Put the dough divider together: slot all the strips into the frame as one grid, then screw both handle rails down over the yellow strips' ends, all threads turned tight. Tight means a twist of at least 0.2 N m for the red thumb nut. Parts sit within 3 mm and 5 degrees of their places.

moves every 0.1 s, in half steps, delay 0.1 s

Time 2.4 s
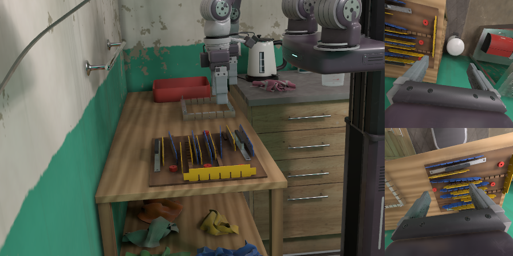C517 R529583642500600501507501400094e556462655 L513573539500600500507500400094e556464560

R497508497500490500460 L527496492500496500500
R495518493500480500460 L550494484500492500500
R495524491500470500460 L571490479500488500500
R494528489498464501460 L589488475500486500500
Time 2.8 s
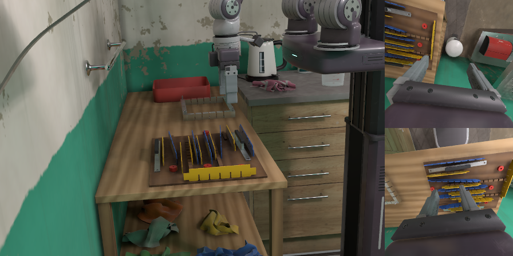C517 R528587641501600501521501402019e553466653 L522572536499600500512500401094e562461559

R492530490499462503500 L596488472500484500500
R490532491501462502500 L600488471499484498500
R492532488500462500500 L598488471499484498500
R490532489498462501500 L599488469499484498500
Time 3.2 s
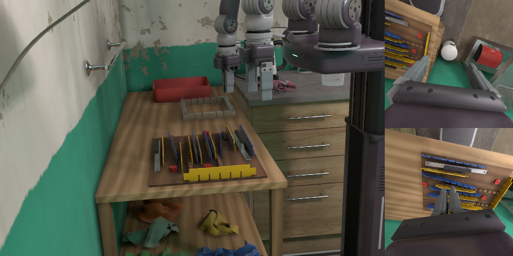C517 R526594638500600501548501412010e548472650 L543570529499600500524501403094e574455557

R490532489498462501500 L599488469499484498500
R490532489501462502500 L600488471499484498500
R492532490501462502500 L596488472499484498500
R492532490498464501500 L587488475499486498500
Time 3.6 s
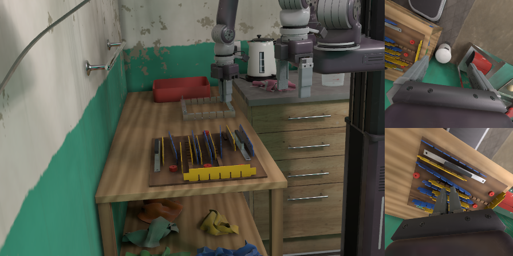C517 R523601635500600501571501429010e545478646 L564568522499600500535501406094e586452555

R490532489498462501500 L574490480499488498500
R490532489498462501500 L550492486
R490530491500462500500 L529496492499496496500
R490532491501462502500 L516496496
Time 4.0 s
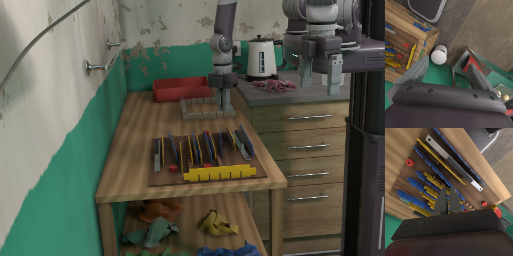C517 R521607633500600500586500449010e542484644 L575566519499600500540501409094e591451555

R490532489499462503500
R492532488498462501500
R492530490500464500500
R493528492500466500500
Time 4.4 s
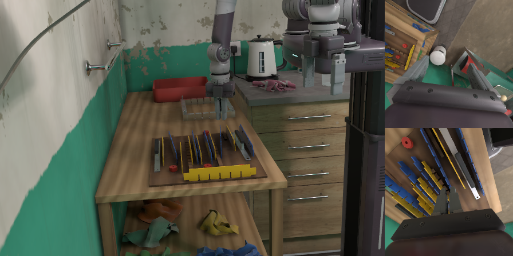C517 R518615630500600500598500479010e538493641 L576566519500600500541500409094e591451555

R493524492498472501500
R495522493499480503500
R497518499501488502500
R501510502
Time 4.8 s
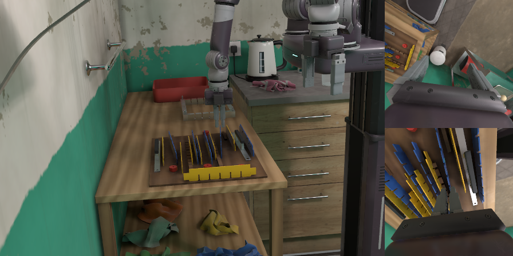C517 R517620628500600500600500494010e537497640 L576566519500600500541500409094e591451555

hold
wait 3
L503498503
R503496503 L504496505
hold
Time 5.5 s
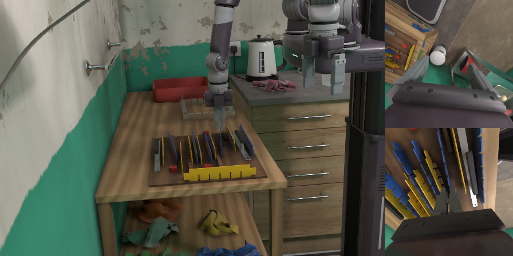C517 R517621628500600500600500495010e537498639 L576566519500600500541500409094e591451555

L503498503
hold
hold
R501510504
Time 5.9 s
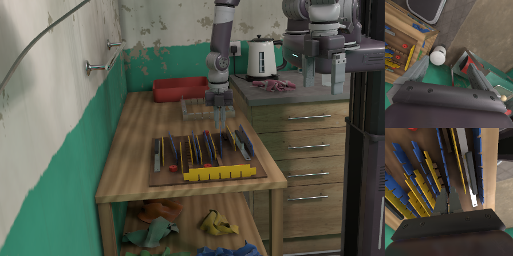C517 R517621628500600500600500495010e537498639 L576566519500600500541500409094e592451555

R502522506
R504534505498498501500
R504542505
R504540505500498500500
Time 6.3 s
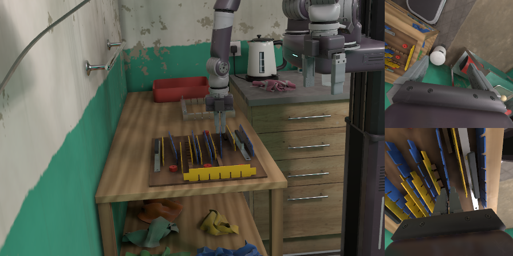C517 R517627629500600500600500496010e536502639 L576566519500600500541500409094e592451555

R501528504
R501518502
R501508502
hold
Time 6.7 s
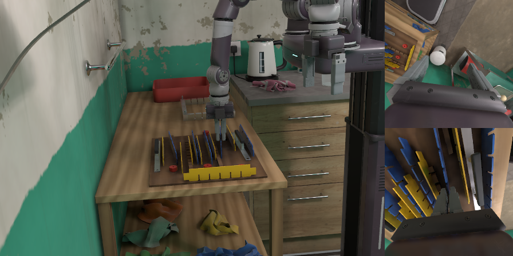C517 R517633629500600500600500497010e535509639 L576566519500600500541500409094e592451555

hold
R503498501500500500490
hold
hold
hold
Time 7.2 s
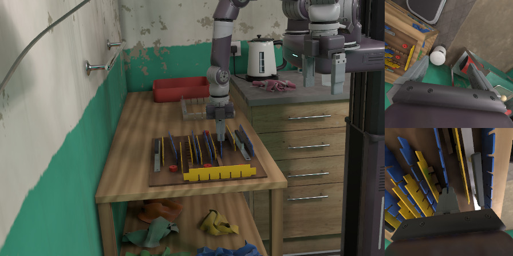C517 R518633629500600500600500497002e535509638 L576566519500600500541500409094e592451555

hold
hold
R501484502
R501466502
R501440504
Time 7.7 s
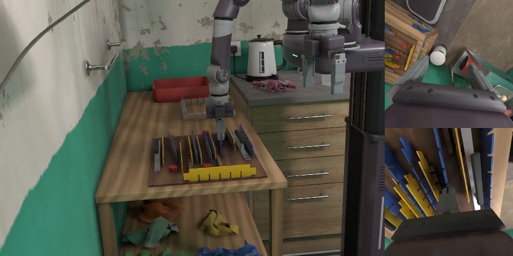C517 R517629629500600500600500497002e535505639 L576566519500600500541500409094e592451555

R502422506
R497424522
R493438545
R487464575499498498500
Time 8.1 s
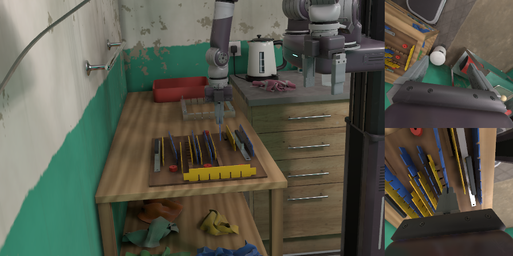C517 R517616632500600500600500497002e537494642 L576566519500600500541500409094e591451555

R482488598
R480500609500498500500
R477500613
R479500614503498501500
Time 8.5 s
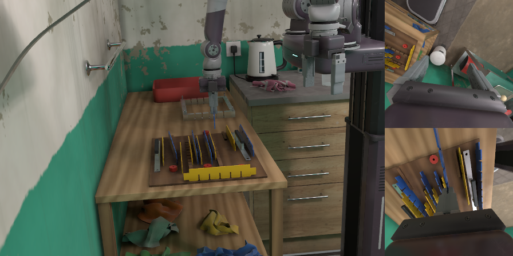C517 R513613652500600499600500498002e534490656 L576566519500600500541500409094e592451555

R481500613503496501500
R479498614
R478498616503498501500
R478500616503498501500
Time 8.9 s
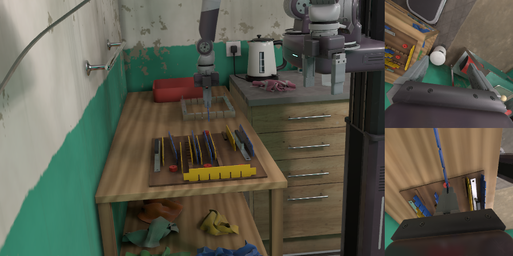C517 R508613676500600499600500500002e530490674 L576566519500600500541500409094e592451555

R479500614502496499500
R479500614
R479500614503498501500
R477498614503498501500
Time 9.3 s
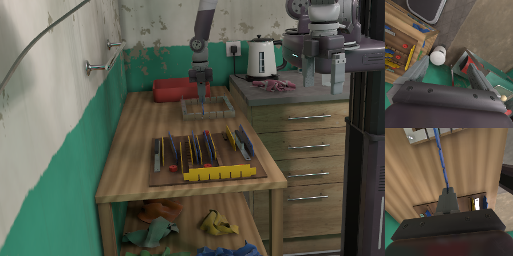C517 R503613700501600499600499502002e530492691 L576566519500600500541500409094e592451555

R479498614
R479500614501496502500
R479500614
R479500614
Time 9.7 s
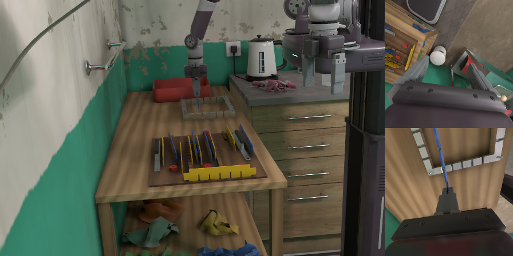C517 R498613727500600499600500504002e532498710 L576566519500600500541500409094e592451555

R478498612502498499500
R480498609503496501500
R480502603
R484518585503498501500
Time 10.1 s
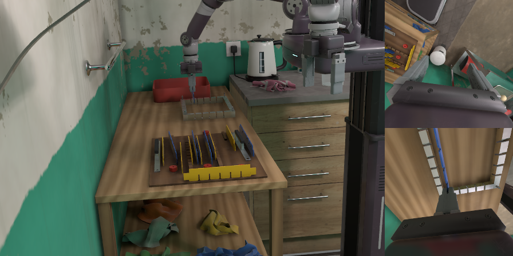C517 R494614747500600499600500506002e534506719 L576566519500600500541500409094e592451555

R489534564
R496538536
R498530513
R501514502
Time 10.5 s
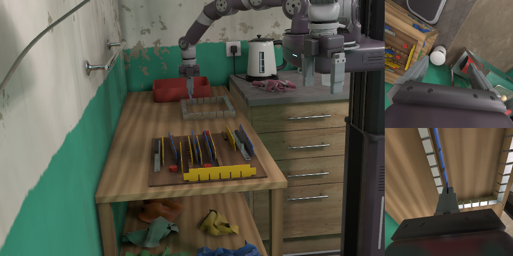C517 R492621759500600499600500507002e535521725 L576566519500600500541500409094e592451555

R502502499
hold
hold
hold
hold
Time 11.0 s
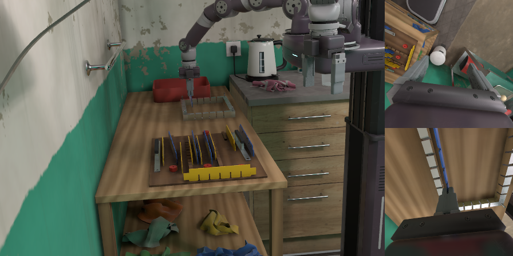C517 R492622759500600500600500507002e535522725 L576566519500600500541500409094e592451555

R501498497
hold
R501498497
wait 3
R510498499
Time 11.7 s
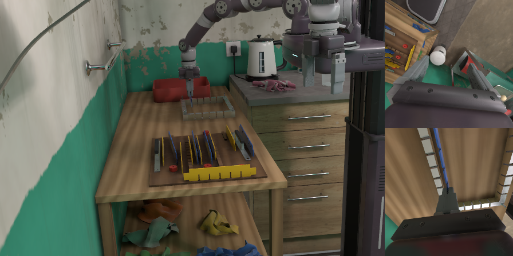C517 R492622759500600500600500507002e535522725 L576566519500600500541500409094e592451555

R516500498
R515510499
R510520499
R504530501
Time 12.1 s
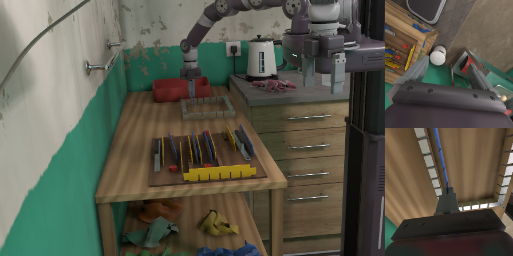C517 R494623758500600500600500507002e535521725 L576566519500600500541500409094e592451555

R502532499
R502532499
R502530499
R502526499
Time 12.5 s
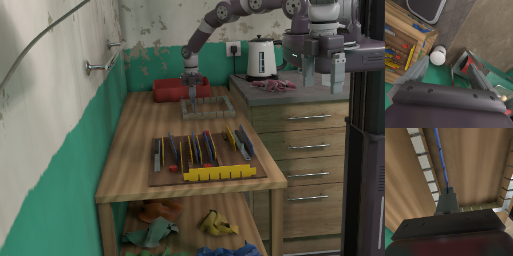C517 R494631758500600500600500507002e536530725 L576566519500600500541500409094e592451555

R502520499
R502510499
hold
hold
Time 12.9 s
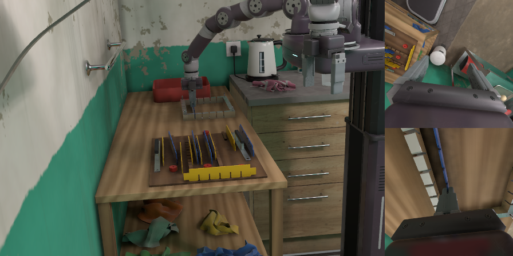C517 R494634759500600500600500507002e536533725 L576566519500600500541500409094e592451555

R504500499500500500510
R502500499500500500507
hold
hold
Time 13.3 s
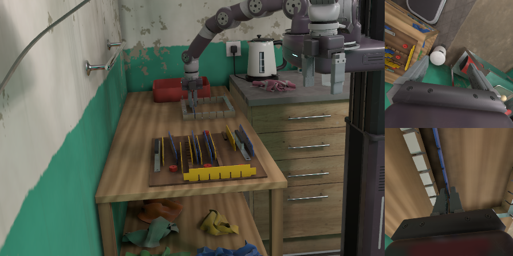C517 R494635758500600500600500507008e536534725 L576566519500600500541500409094e591451555

R502490499
R502476499
R506458494
R510440481
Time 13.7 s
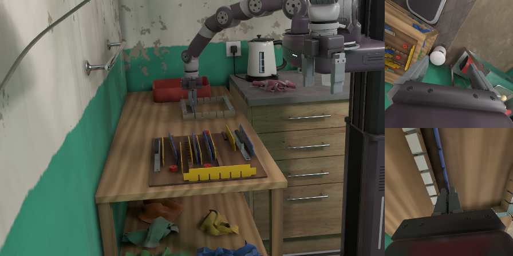C517 R494632758500600500600500507009e536528725 L576566519500600500541500409094e592451555

R517444458
R526468431
R536486411
R541494400499500498500
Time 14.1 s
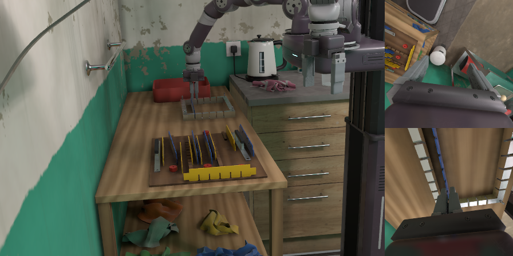C517 R497623750500600500600500507009e535515722 L576566519500600500541500409094e592451555

R541498396
R543498395e485458452 Le501500502
R544498393
R543498395
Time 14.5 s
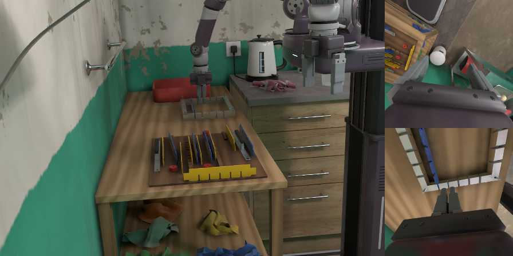C517 R507623726500600501600500507009e532501710 L576566519500600500541500409094e592451555

R543500395
R543500393
R541500394
R541500394
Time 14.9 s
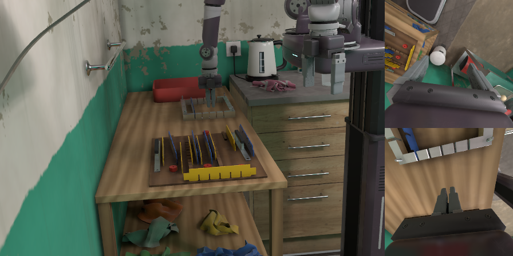C517 R514623706500600500600500507009e530498700 L576566519500600500541500409094e592451555

R543498395
R541498396e490494412 Le501500502
R539498397e490496406 Le501500504
R538498393
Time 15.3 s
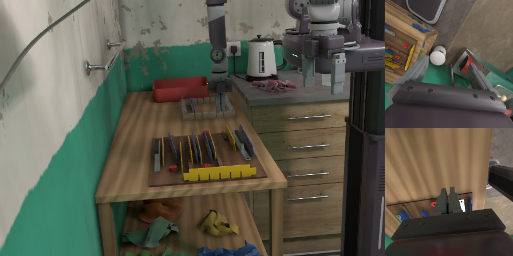C517 R523623683500600501600500507009e528496682 L576566519500600500541500409094e592451555

R541500394
R541500396
R543500395
R543500395
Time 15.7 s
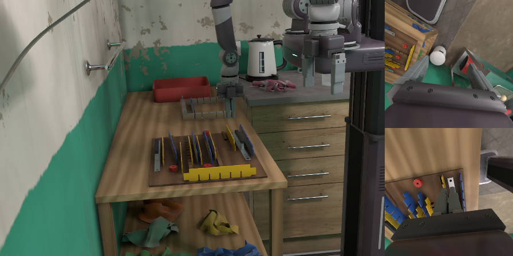C517 R532623658500600500600500507009e533496654 L576566519500600500541500409094e592451556

R538500406
R532500418
R523502441
R516508467
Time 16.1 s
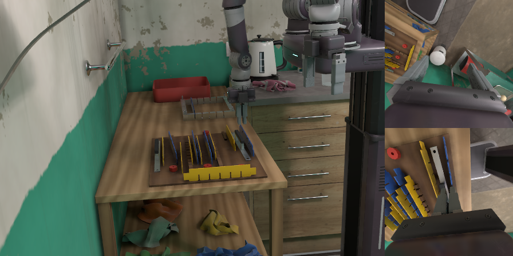C517 R539623641500600501600500507009e539496640 L576566519500600500541500409094e592451556

R507510485
hold
hold
hold
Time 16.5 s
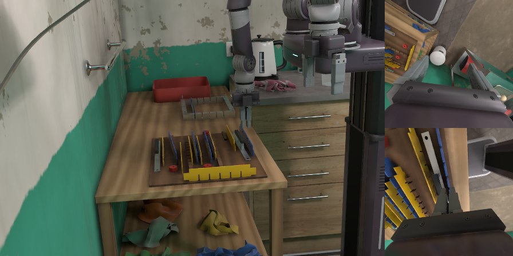C517 R541624636500600500600500507009e541497636 L576566519500600500541500409094e592451556

hold
hold
hold
R501500504
hold
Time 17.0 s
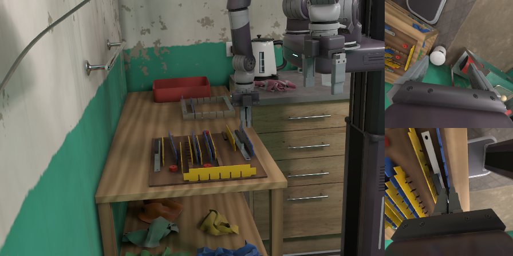C517 R541624636500600500600500507009e541497636 L576566519500600500541500409094e592451556

hold
hold
R503510501
R504524501
R504532501
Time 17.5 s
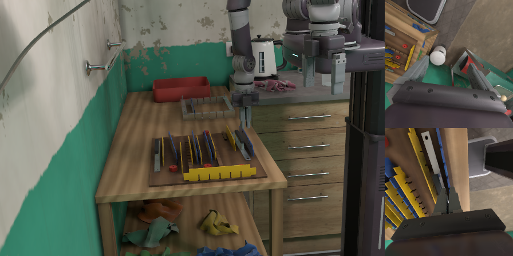C517 R541626636500600500600500507009e541500635 L576566519500600500541500409094e592451556

R502532499
R501522502
R501512502
R501504502
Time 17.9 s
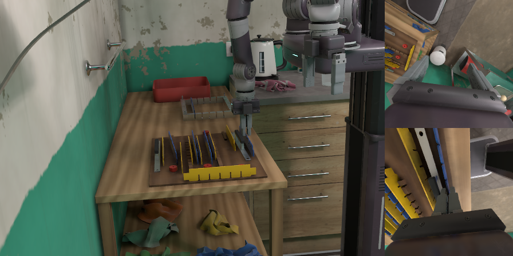C517 R541632635500600500600500507009e540505634 L576566519500600500541500409094e592451556

hold
hold
R503498501500498500491
hold
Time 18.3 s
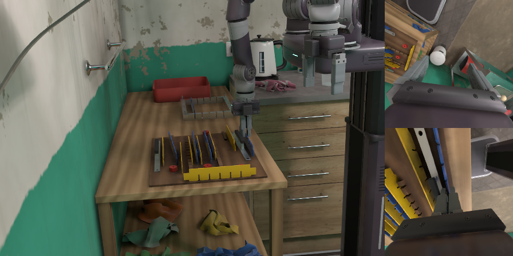C517 R541632635500600500600500508005e540505634 L576566519500600500541500409094e592451556

R501500502500500500500
hold
hold
hold
R501486502
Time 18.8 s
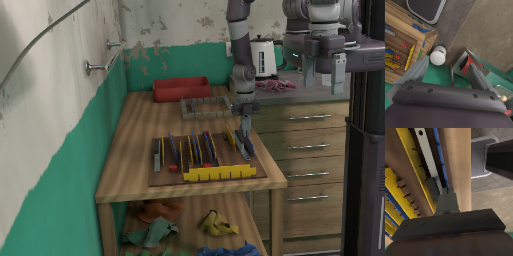C517 R541632635500600500600500508002e540505634 L576566519500600500541500409094e592451556

R501468502
R503444501
R502426506
R497422520
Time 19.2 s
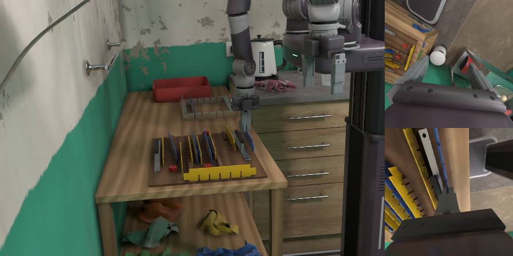C517 R541626635500600500600500508002e541499635 L576566519500600500541500409094e592451556

R491436539
R482464564
R473486586
R470498600
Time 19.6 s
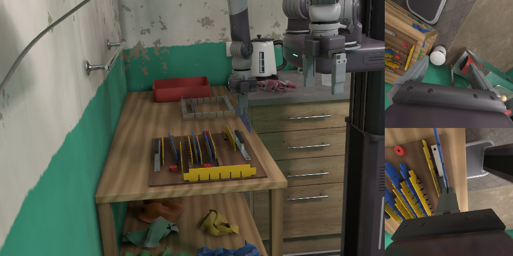C517 R538613645500600499600500508002e539486649 L576566519500600500541500409094e592451556

R468500607
R468500607
R468498607
R469498609
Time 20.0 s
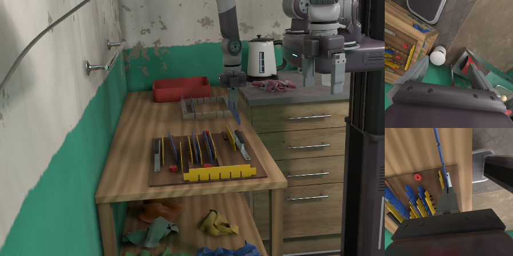C517 R532613665501600499600499508002e534486665 L576566519500600500541500409094e592451556

R469500609
R466500608e488502591 Le501500502
R466498606
R467496597
